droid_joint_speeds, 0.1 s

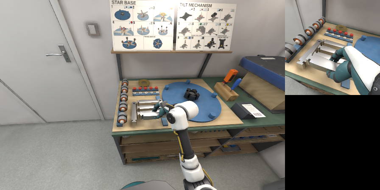R joints 16 13 130 27 -92 34, 484 -191 108, 8 46 -88, 99 -16 0, 25, tips 15 27 124, 23 68 125, 6 67 125, -9 39 59, -21 39 54. Torso joints 245. Base. Head -13 35. Camera 138 -22 608, 72 -18 -67, -22 -98 3

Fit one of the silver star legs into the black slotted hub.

[-0.20, 0.91, -0.05, 0.15, 0.49, 0.94, 0.89, 0.000, 0.000, 0.000, 0.000, 0.000, 0.000, 0.000, 0.000, 0.000, 0.000, 0.000, 0.000, 0.000, 0.000, 0.000, 0.000, 0.000, 0.000, 0.00, 0.00, 0.00]
